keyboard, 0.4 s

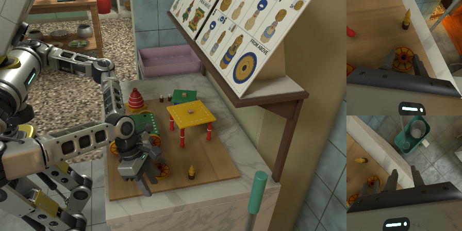R -69 629 549, 33 94 -10, -32 0 -95, 36. L -55 731 731, 68 71 -21, -30 1 -95, 46. Base. Camera 775, 0 58 82, 100 1 0

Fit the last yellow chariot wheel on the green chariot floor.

L> f1 x31
